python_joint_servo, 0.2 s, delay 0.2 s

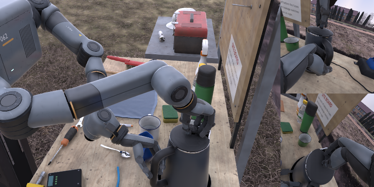R joints 66 46 -52 72 79 -60 -5, 738 -161 240, 0 0 -100, 77 63 0, 15, tips 17 29 124, 25 60 125, 6 61 126, -13 55 121. L joints 63 -2 -84 59 1 -60 157, 634 -251 137, 43 -64 -64, -83 -56 1, 17, tips 17 -31 124, 25 -63 125, 6 -68 125, -14 -59 121. Torso joints 802. Camera 685 -755 761, -14 81 -56, 99 17 -1
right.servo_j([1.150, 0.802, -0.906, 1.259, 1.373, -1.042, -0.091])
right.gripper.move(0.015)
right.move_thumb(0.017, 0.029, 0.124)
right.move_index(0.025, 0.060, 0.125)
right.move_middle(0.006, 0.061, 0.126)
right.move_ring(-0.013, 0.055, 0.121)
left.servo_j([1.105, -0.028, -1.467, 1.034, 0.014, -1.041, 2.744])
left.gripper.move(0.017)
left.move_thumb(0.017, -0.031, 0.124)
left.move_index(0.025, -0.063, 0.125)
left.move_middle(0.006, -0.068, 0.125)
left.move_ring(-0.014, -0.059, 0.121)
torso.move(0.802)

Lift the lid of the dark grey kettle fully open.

right.servo_j([1.148, 0.799, -0.906, 1.253, 1.373, -1.037, -0.095])
right.gripper.move(0.000)
right.move_thumb(0.022, 0.068, 0.107)
right.move_index(0.023, 0.036, 0.115)
right.move_middle(0.006, 0.049, 0.119)
right.move_ring(-0.014, 0.053, 0.121)
left.servo_j([1.106, -0.029, -1.467, 1.029, 0.015, -1.038, 2.744])
left.gripper.move(0.000)
left.move_thumb(0.020, -0.057, 0.113)
left.move_index(0.024, -0.046, 0.119)
left.move_middle(0.006, -0.058, 0.122)
left.move_ring(-0.014, -0.056, 0.120)
